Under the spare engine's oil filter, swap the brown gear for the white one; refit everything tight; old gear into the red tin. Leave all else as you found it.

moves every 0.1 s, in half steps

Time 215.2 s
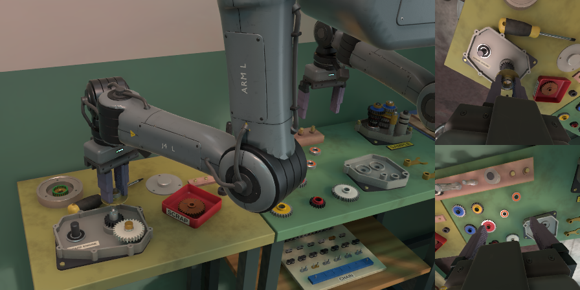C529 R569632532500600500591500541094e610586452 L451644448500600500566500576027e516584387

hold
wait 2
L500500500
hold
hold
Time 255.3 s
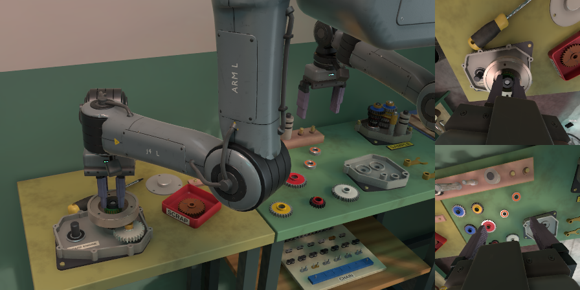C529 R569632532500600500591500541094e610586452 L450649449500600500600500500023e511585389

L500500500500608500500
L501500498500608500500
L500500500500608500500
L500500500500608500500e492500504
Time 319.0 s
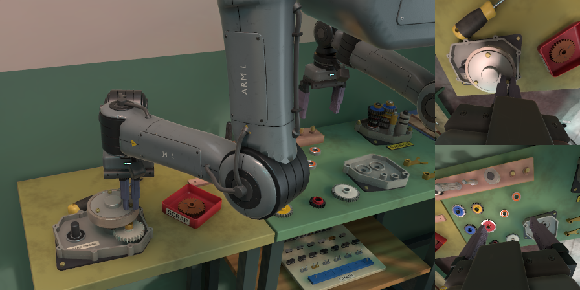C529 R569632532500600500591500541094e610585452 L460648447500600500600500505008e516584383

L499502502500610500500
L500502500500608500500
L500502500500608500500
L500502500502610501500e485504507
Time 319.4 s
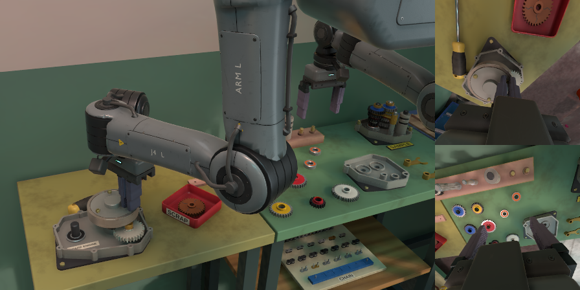C529 R569632532500600500591500541094e610585452 L460649447500600500572500431008e513585386

L500502500500608500500e492502501
L500500500500608500500e497500498
L500500500500610500500e499500494
L500502500500608500500e498502496
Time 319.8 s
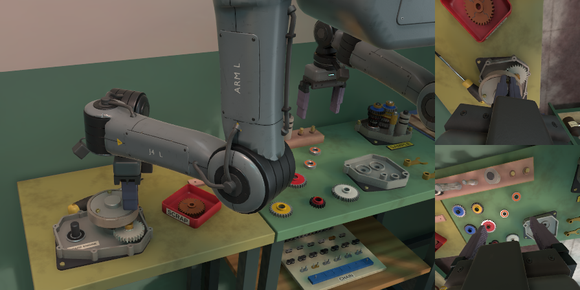C529 R569632532500600500591500541094e610585452 L460649447500600500498500400008e512585387

L500502500500608500500e498502499
L500500500500608500500e501500498
L500498500500608500500e500500500
L500498500500608500500e500500503
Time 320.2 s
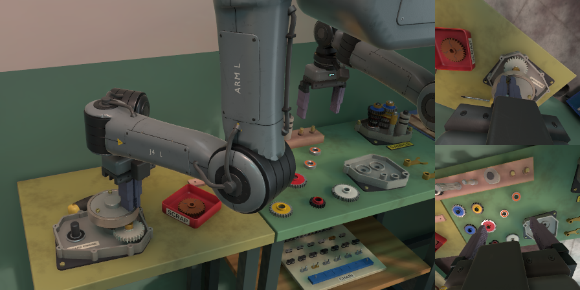C529 R569632532500600500591500541094e610586452 L460648447500600500425500433008e512585387

L500496500502608501500e501500506
L500496500502608501500e501502508
L500496500500600500500e501500513
L500496500500562500500
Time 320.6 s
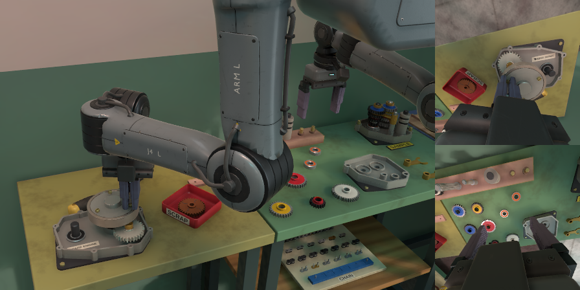C529 R569632532500600500591500541094e609586452 L460648447500600500400500502008e512585388

hold
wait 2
L502496501500500500506
hold
hold
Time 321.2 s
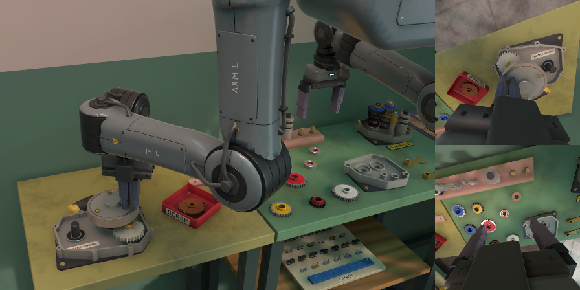C529 R569632532500600500591500541094e610586452 L460648447500600501400500506012e511585388

hold
L500500500
hold
hold
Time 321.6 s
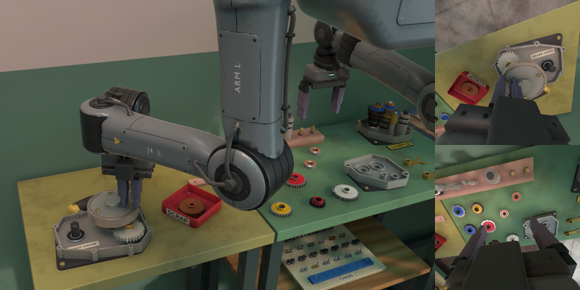C529 R569632532500600500591500541094e610586452 L460648447500600501400500506014e512585389

hold
L500490500
L500482497500492500500e534498524
L501488498498456499500e529496503
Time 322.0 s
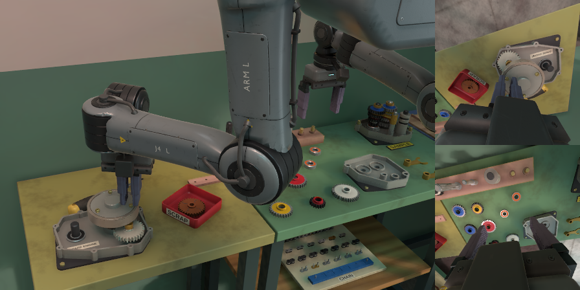C529 R569632532500600500591500541094e610586452 L460645447500600501400500499014e516585392

L502498497498416499500e514496480
L500500497500398500500
L499498502500396500500
L502500501500396500500
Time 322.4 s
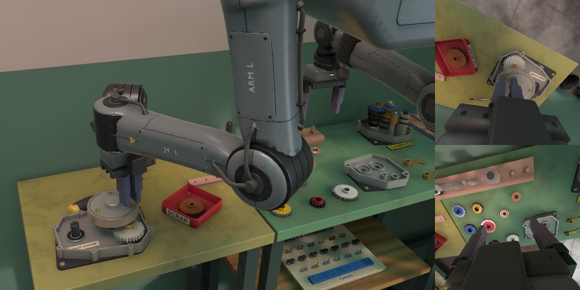C529 R569632532500600500591500541094e610585452 L460645447501600500428501430014e519584388

L500500500500396500500
L498500499499396502500
L500500500499394502500
L500500500500396500500
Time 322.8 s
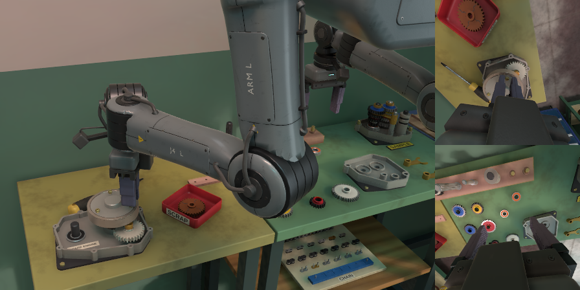C529 R569632532500600500591500541094e610585452 L460645447500600500490500400014e519583383

L500500500500396500500
L500500500500396500500
L500500500500396500500
L500500500500396500500
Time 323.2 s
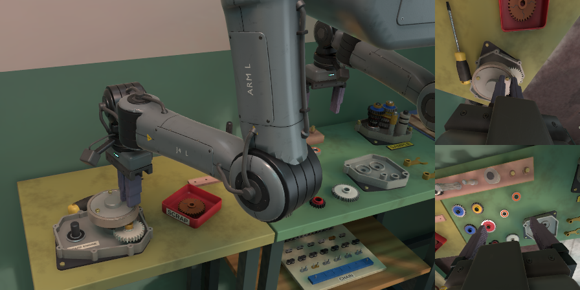C529 R569632532500600500591500541094e610585452 L460645447500600500572500430014e520583380

L500500500500396500500
L500500500500394500500
L500500500500396500500
L500500500500396500500
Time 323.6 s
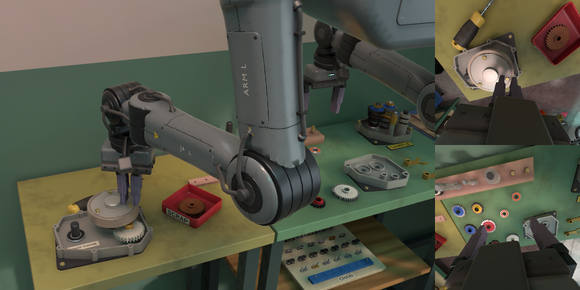C529 R569632532500600500591500541094e610585452 L460645447500600501600500503014e519582378

L500500500500396500500
L500500500500396500500
L500500500498396499500
L500500500498396499500
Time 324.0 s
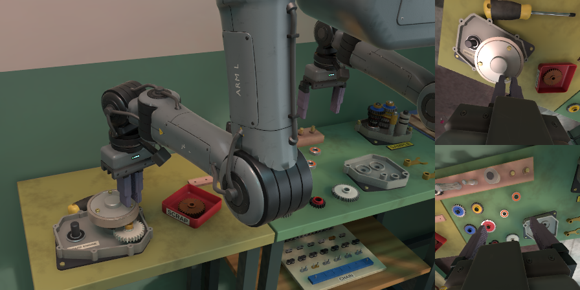C529 R569632532500600500591500541094e610585452 L460645446500600500568500573014e516583377

L499500502500396500500
L500500500500396500500
L500500500500396500500
L498500499500396500500e470506508
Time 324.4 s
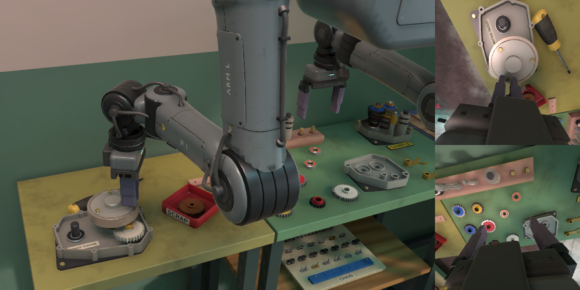C529 R569632532500600500591500541094e610585452 L460645446500600501495499600014e512583378

L500500500500396500500
L499498502500396500500
L500500500498396499500
L500500500498396499500e483500507
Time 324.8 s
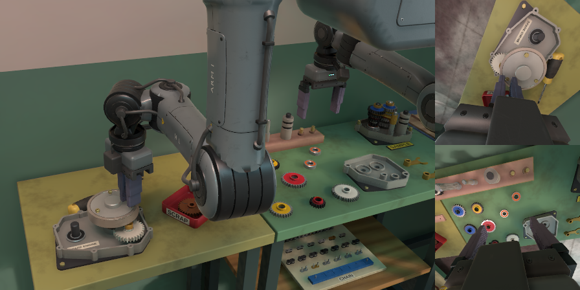C529 R569632532500600500591500541094e609586452 L460645447500600500425500566014e506585380

L500500500500394500500e498500503
L501500498500394500500e502500501
L500500500500396500500e500502500
L498500499500396500500e500500500
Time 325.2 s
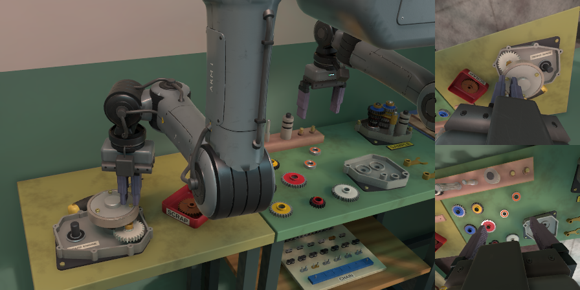C529 R569632532500600500591500541094e610585452 L460645447500600500400500502014e505584380

L500500500500396500500e500502500
L500500500500396500500e500500500
L500500500500394500500e497500500
L500500500500394500500e496502502
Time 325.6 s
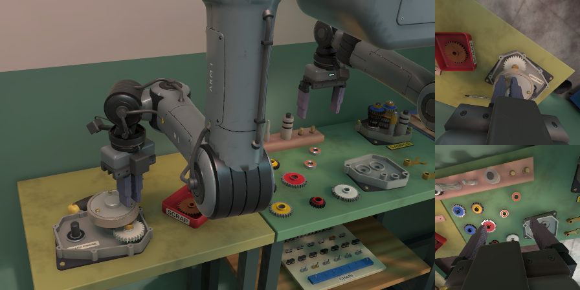C529 R569632532500600500591500541094e610585452 L460645446500600500436500423014e505584381

L500502500500398500500e497502505
L500512500500416500500
L502520501500440500486
L502514501500468500500
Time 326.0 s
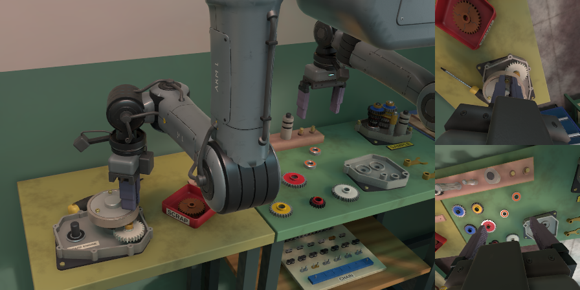C529 R569632532500600500591500541094e610586452 L460648447500600500487500401014e508585385

L500506500
hold
L498500499500500500500
hold
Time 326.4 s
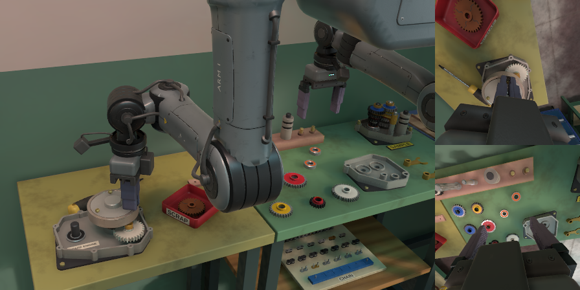C529 R569632532500600500591500541094e610586452 L460648447500600500489500401008e509585386

hold
hold
L498500499500546500500
L498500499500592500500
L498500499499606502500
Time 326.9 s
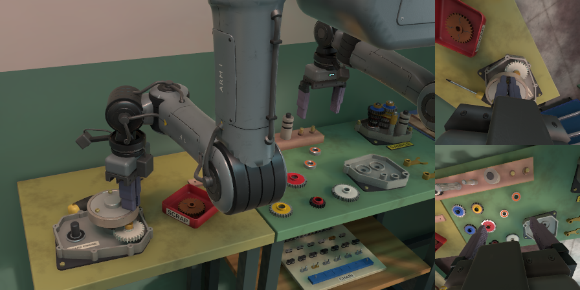C529 R569632532500600500591500541094e610586452 L460648447501600500456500410008e510585384

L498500499500606503500
L499500502502608501500
L499500502500610500500
L500500500500608500500
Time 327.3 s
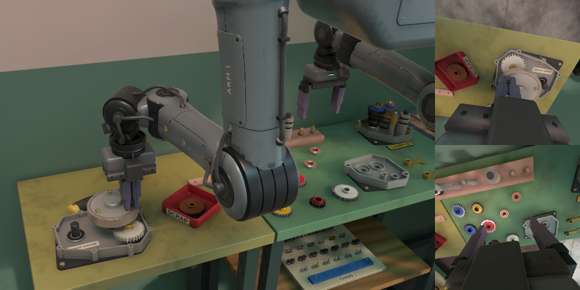C529 R569632532500600500591500541094e610586452 L460648447500600500404500470008e513584380

L500500500502606501500
L500500500502608501500
L500500500500608500500
L500500500500606500500
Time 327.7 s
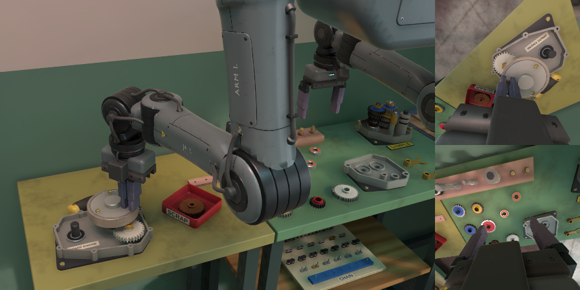C529 R569632532500600500591500541094e610586452 L460648447500600500413500550008e516583378

L500500500500606500500
L500500500500608500500
L500500500500606500500
L500500500500606500500
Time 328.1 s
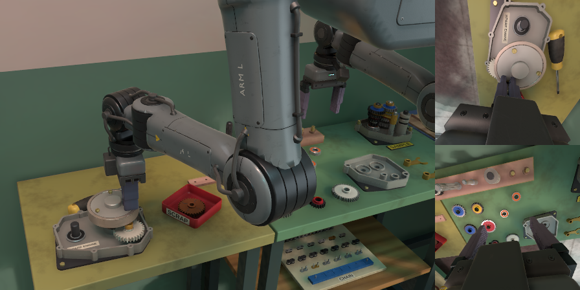C529 R569632532500600500591500541094e610586452 L460648447500600500467500595008e517583378

L502500501500608500500
L502500501500608500500
L503500500500606500500
L501500498500606500500
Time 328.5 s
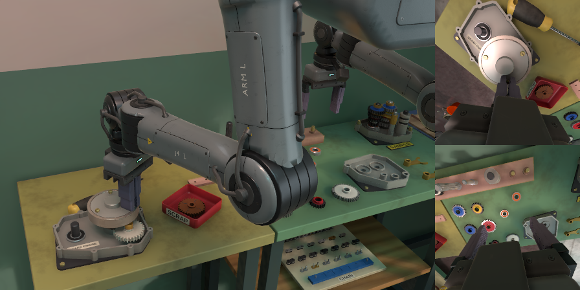C529 R569632532500600500591500541094e610586452 L460648447500600500547500588008e518583378

L501500498500608500500e496504519
L501500498500606500500
L500500500498606499500
L500500500498608499500
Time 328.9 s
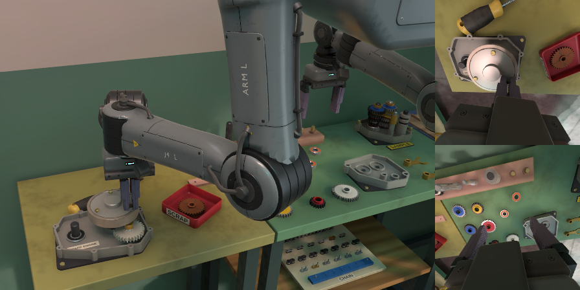C529 R569632532500600500591500541094e610586452 L460648447500600500599500517008e517584383

L500500500500608500500
L500500500500608500500
L500500500499606502500
L500500500500606503500e482502505
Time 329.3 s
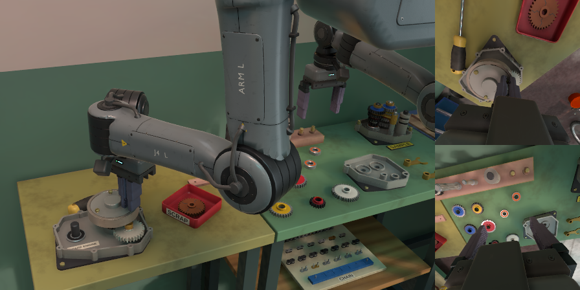C529 R569632532500600500591500541094e610586452 L460648447500600500579500439008e513585386

L498500499500606500500e494500501
L498500499500606500500e499500502
L498500499500608500500e498500499
L500500500500608500500e500500500
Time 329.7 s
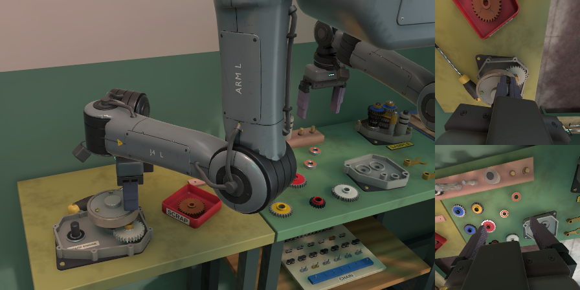C529 R569632532500600500591500541094e610586452 L460648446500600500510500400008e513585387

L499500502500608500500e497500498
L499500502500608500500e500500497
L499500502502608501500e500502497
L498500499502608501500e498502499
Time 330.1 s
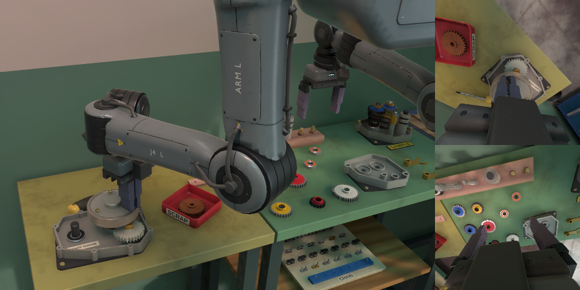C529 R569632532500600500591500541094e610586452 L460649447500600500434500425008e513585387

L498500499500608500500e497500500
L500500500500608500500
L500500500500600500510e491502506
L499500502500562500507
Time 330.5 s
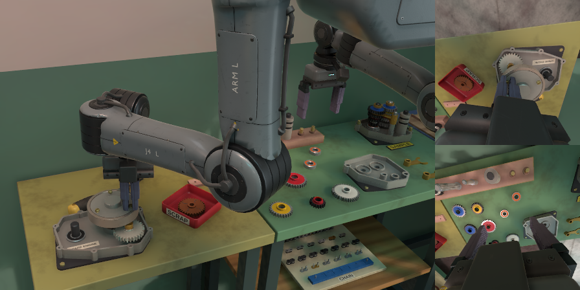C529 R569632532500600500591500541094e610585452 L460649446500600500400500495008e511585388

L500500500500520500500
hold
hold
hold
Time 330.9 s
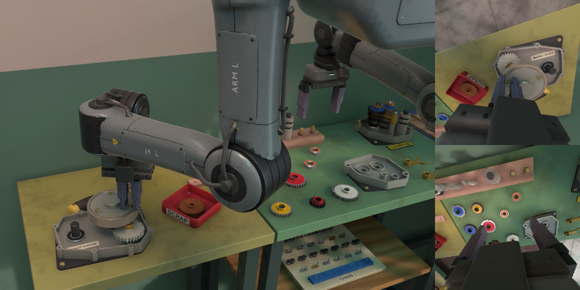C529 R569632532500600500591500541094e610585452 L460649446500600500400500504015e511585388

hold
hold
L500488503
L500476503500494500500e543498533
L500482503500456500500e535496512
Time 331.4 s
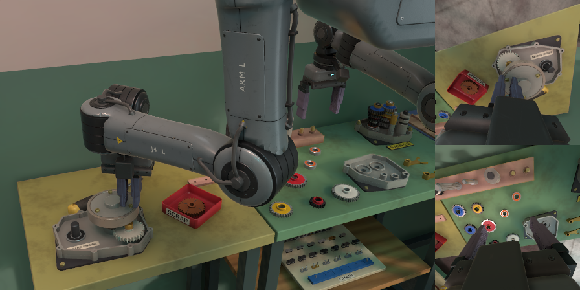C529 R569632532500600500591500541094e610585452 L460646447500600500400500502015e516585392

L501496498500416500500
L500500497500398500500
L498500499500396500500
L502500501500396500500
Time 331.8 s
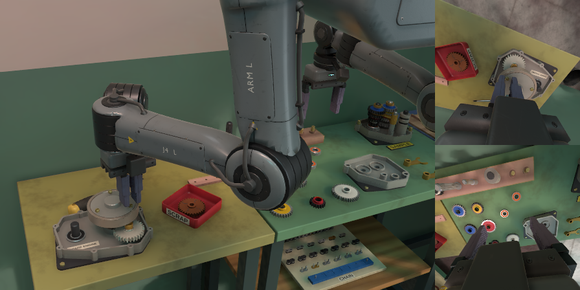C529 R569632532500600500591500541094e609586452 L460645447500600500423500437015e518584388

L500500500500396500500
L498500499500396500500
L500500500500396500500
L500500500499396502500
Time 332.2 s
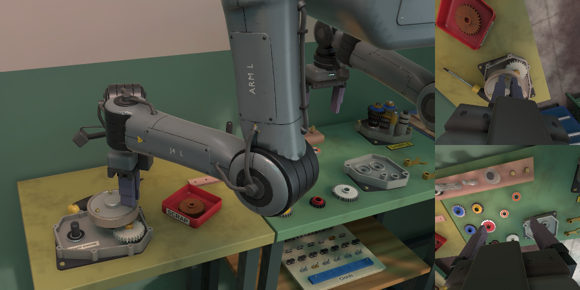C529 R569632532500600500591500541094e610586452 L460645447500600500491500400015e520583383

L500500500499396502500
L500500500500396500500
L500498500500396500500
L500500500500396500500
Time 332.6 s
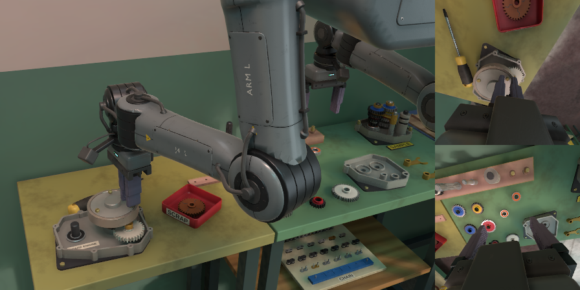C529 R569632532500600500591500541094e610586452 L460645447500600500565500424015e519583380

L498500499500396500500
L500500500500396500500
L502500501500396500500
L500500500500396500500
